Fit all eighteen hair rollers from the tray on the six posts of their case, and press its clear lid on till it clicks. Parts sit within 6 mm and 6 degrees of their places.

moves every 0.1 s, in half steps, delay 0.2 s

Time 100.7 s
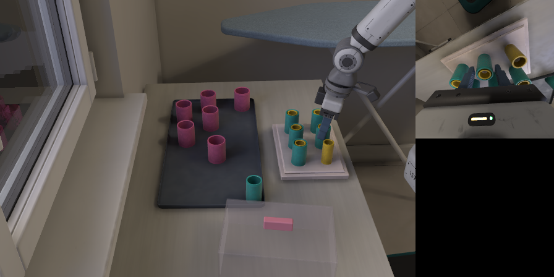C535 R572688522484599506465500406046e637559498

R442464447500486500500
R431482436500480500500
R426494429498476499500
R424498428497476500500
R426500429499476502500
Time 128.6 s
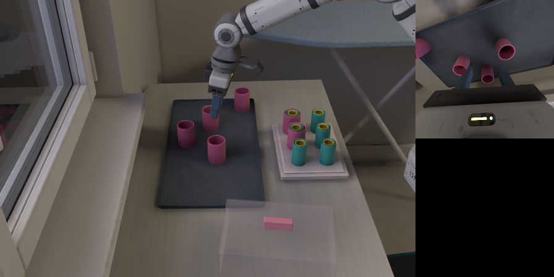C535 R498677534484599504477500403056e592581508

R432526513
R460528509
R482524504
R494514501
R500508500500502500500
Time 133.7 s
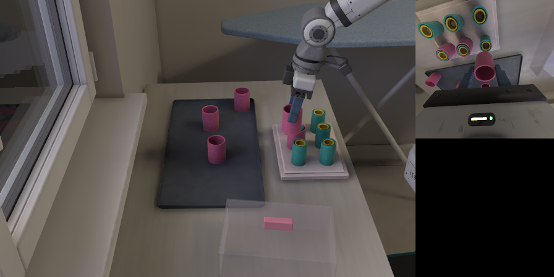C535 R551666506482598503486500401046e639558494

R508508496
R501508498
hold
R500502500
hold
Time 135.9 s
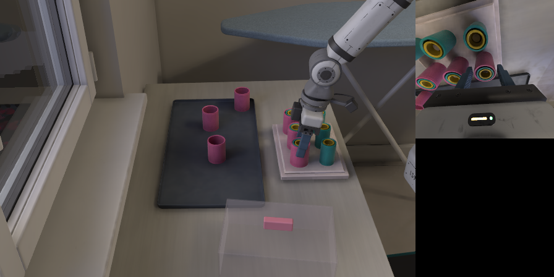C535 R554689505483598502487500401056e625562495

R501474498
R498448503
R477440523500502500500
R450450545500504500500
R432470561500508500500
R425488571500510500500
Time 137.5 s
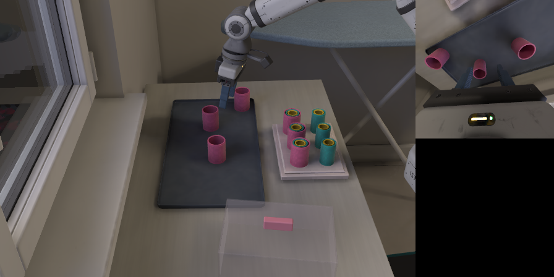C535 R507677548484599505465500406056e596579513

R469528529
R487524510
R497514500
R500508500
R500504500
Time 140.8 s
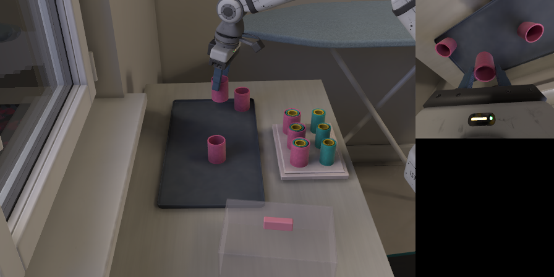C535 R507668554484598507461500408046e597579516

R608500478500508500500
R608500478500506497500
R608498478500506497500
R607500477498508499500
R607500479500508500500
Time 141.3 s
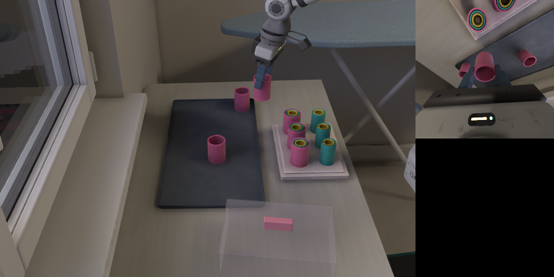C535 R536666548484598508455500411046e620565508

R604500480501506498500
R593502481500506497500
R578504485
R551508489
R528510494
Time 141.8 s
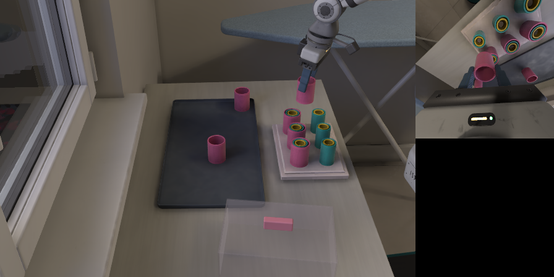C535 R564666542485598509449500414046e642558499

R511510499
R503508500
R500504500
hold
hold
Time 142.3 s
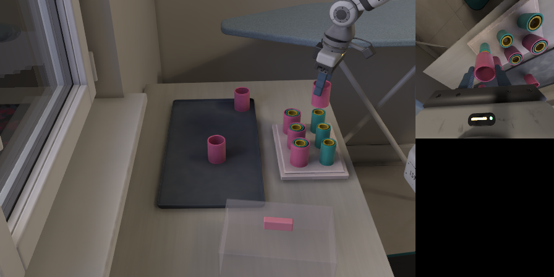C535 R572668541485599509449500414046e646557497

R500500500
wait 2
R500512497
R500524497
R500528497
R501528498
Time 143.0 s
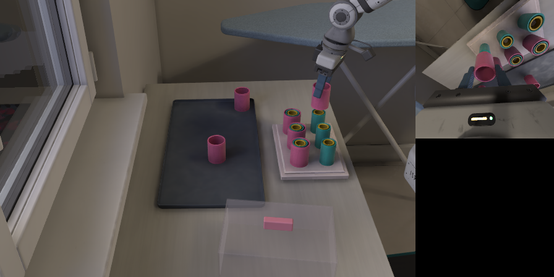C535 R572670541486599509449500414046e646557497

R500540500
R500552500
R500558500
R500556500
R500544500
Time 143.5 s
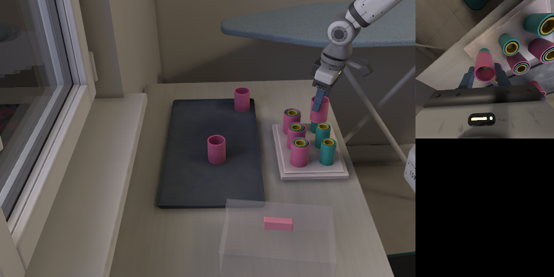C535 R572681540486599509449500414046e639559501

R500526500500500500510
R501510498
hold
R500500500
hold
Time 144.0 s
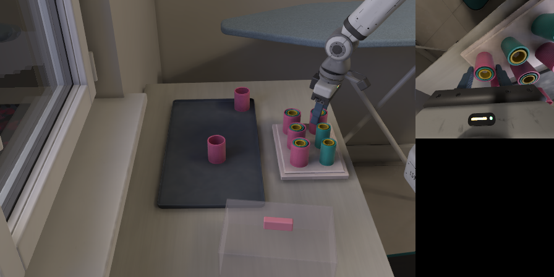C535 R572690540486599509449500414056e632561505

hold
R500474500
R496448505
R477438520
R450448542500502500500
R429468559500504500500
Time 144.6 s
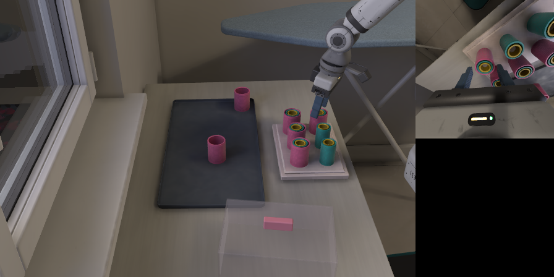C535 R571683541485599509449500414056e636559503

R419486569
R414496572500502500500
R412500574502504501500
R414500572502504501500
R416500572
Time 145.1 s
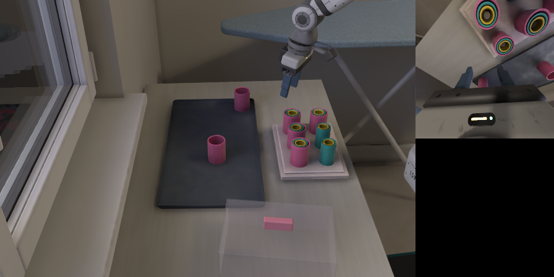C535 R551676558486599509447500415056e625564511

R415504573500502500500
R418510570500504503500
R428522560
R443530547502502501500
R465530529
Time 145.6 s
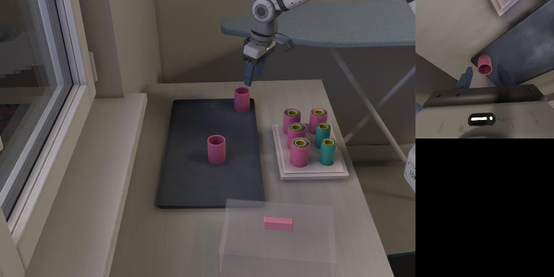C535 R526679579486599509444500417056e603579527

R486526512
R498514503
R500508500
R500506500
hold
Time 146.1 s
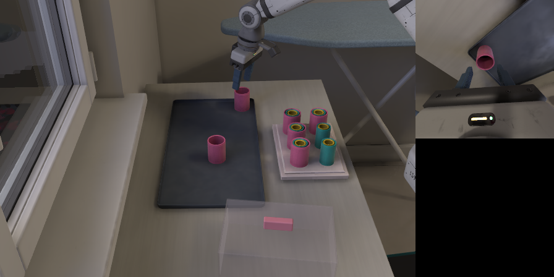C535 R521685583486598510444500417056e598585530

hold
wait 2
R501508498
R501520496
R501532496
R501538498
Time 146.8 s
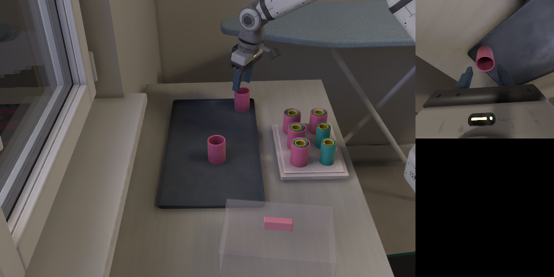C535 R521687582486598510444500417056e597586531

R500530500
R500520500
hold
hold
R500498500500500500487
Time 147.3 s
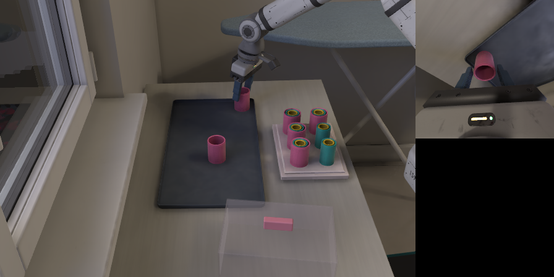C535 R521694582486598510444500417056e595588532

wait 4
R500500500500500500496
hold
hold
R500482500
R500462500
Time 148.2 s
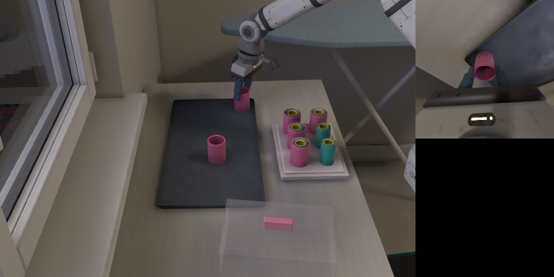C535 R521694582486598510444500417046e595588532

R503430500
R506408495
R519402479500498500500
R533410460500496500500
R551436438498490499500
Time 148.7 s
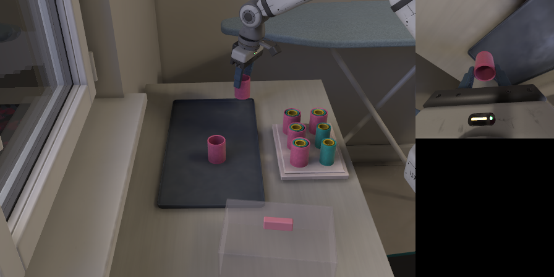C535 R522678581485598510444500417046e602580527

R563462422498484499500
R569484417500482500500
R571496416500482500500
R572500414498480499500
R572500414498480499500
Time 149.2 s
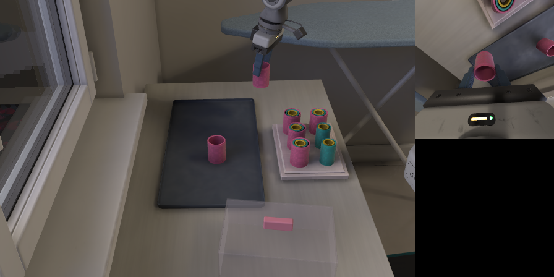C535 R536665565484598509453500412046e616568515

R572500414498482499500
R572500414498482499500
R569500414498480499500
R569500417501482498500
R562502427500486500500
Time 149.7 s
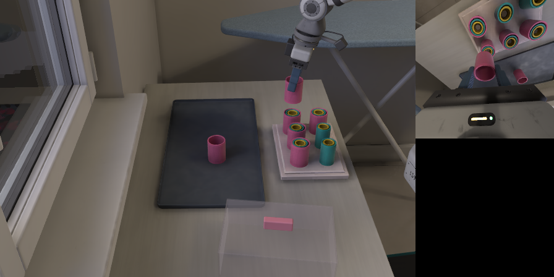C535 R556666541483598505470500405046e636559501

R552504436498488499500
R535508459
R518510476
R506510489
R501506498
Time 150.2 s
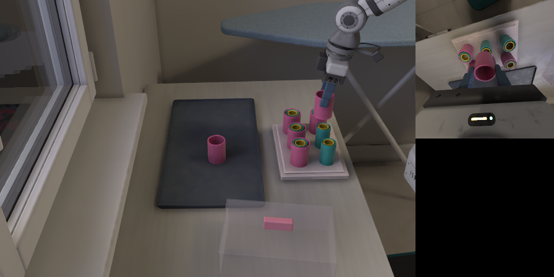C535 R571667523483598503482500402046e652557492

R499504502
hold
hold
R500500500
hold
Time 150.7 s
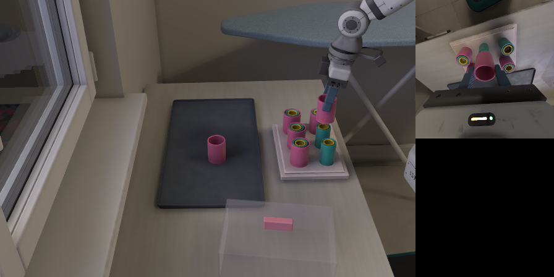C535 R572668522483599503481500402046e652557492

hold
R500512500
R502522501
R499528502
R500530500
R500540500
R500550500
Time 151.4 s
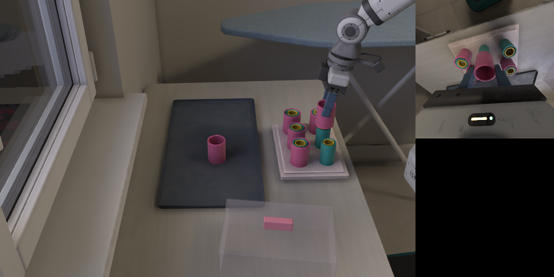C535 R572673522483599503481500402046e650557494

R499558502
R500558500
R500542500
R501526498500500500510
hold
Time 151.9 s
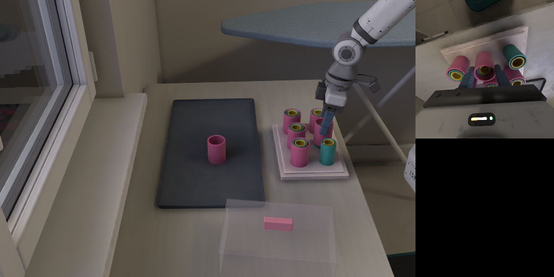C535 R572687522483599503481500402046e639558498

R500502500
hold
hold
hold
R500474500
R494448501
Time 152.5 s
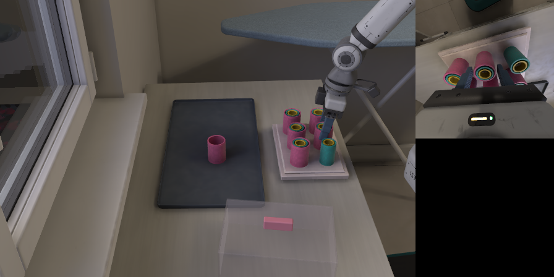C535 R572690522483599503481500402056e636559499

R471440498
R442452496
R415470495
R404486494500498500500
R397496493
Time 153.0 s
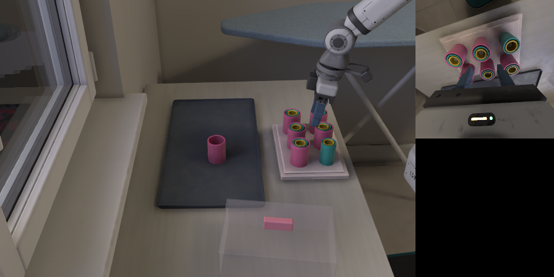C535 R561677522483599503481500402056e637559497

R397500493
R398500491
R397500493
R398500494
R399502493499498502500
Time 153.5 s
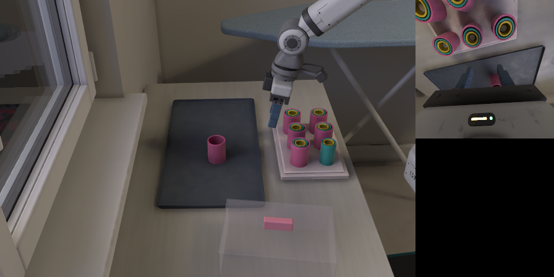C535 R532677520484599503482500402056e616565500

R399506493
R402512495
R418520495
R438528495
R464526497
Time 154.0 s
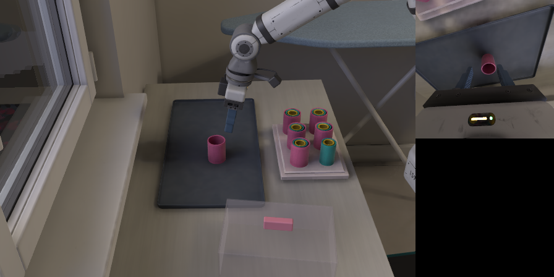C535 R506679518484599503483500401056e596577502

R486522499
R497514500
R500508500
R502504501
R503502500
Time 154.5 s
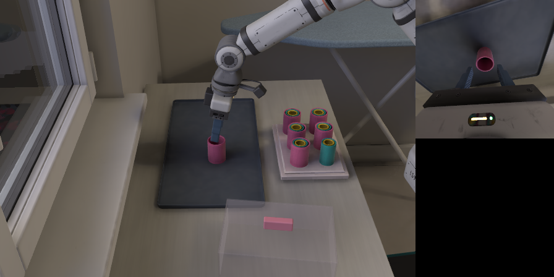C535 R501685517483599503483500401056e591581502

hold
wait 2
R497508500
R496520499
R496532499
R498538499
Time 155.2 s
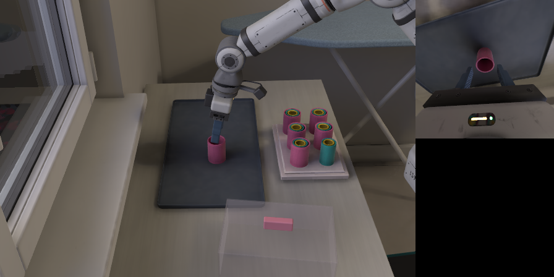C535 R501686517483599503483500401056e590582502

R500532500
R500520500
hold
hold
R500500500500500500488
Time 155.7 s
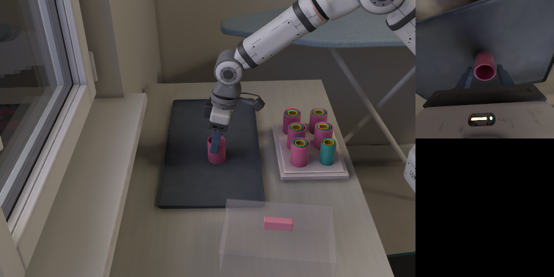C535 R500694517483599503483500401056e587585503

hold
hold
hold
R500500500500500500495
hold
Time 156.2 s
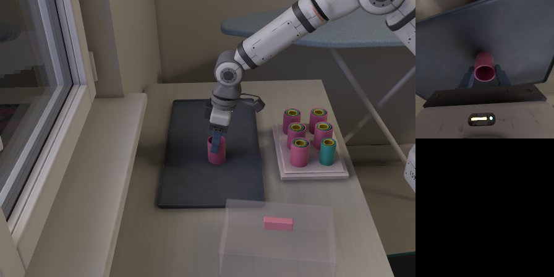C535 R500694517483599503483500401047e587585503

hold
R503484500
R503464500
R503436500
R503414500
R521404496
R542410492500498500500
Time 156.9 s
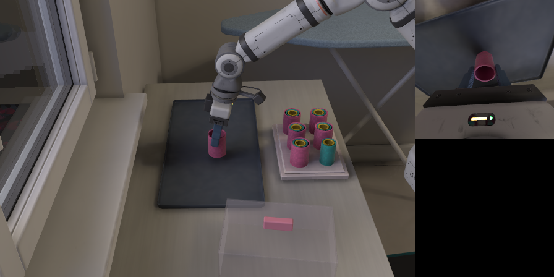C535 R501687517483599503483500401046e590582502

R568432487500496500500
R589458483500492500500
R600480482501492498500
R603492481501492498500
R602498480498490499500
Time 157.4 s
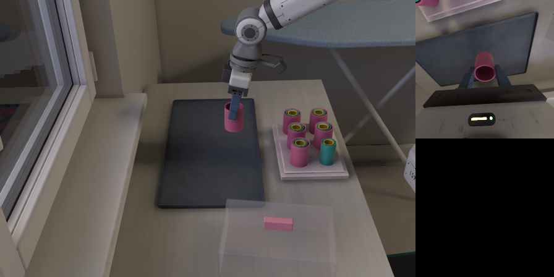C535 R515667514482598502486500401046e608569499

R603500481498490499500
R603500481501492498500
R604500480501492498500
R604500480498492499500
R600500482498492499500
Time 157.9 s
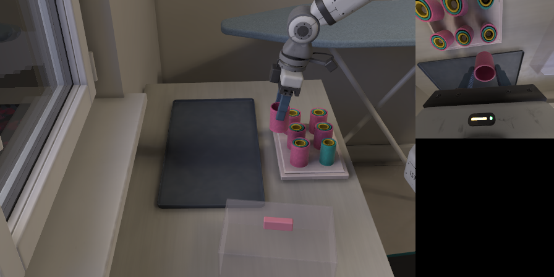C535 R543666509482598501495500400046e632560495

R588502485501494498500
R571504487501496498500
R547508491
R526510495498498499500
R510510497
